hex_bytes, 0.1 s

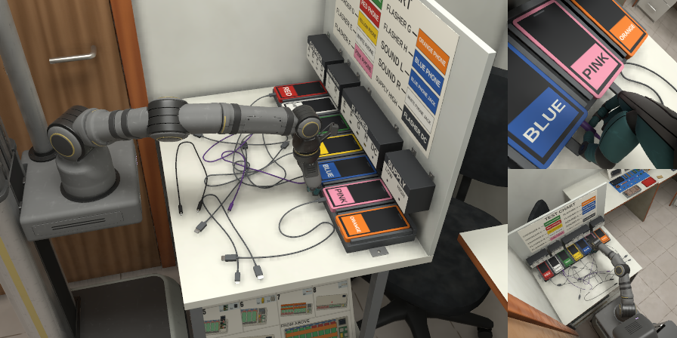R 134 935 1038, -2 81 58, 16 58 -80, 3, tips 13 27 90, 15 48 93, 5 38 53. Base. Camera 1760, -1 65 76, 100 1 0

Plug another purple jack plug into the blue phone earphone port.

7D27FD7F9800800800D4D800800800800800800800800816800800800
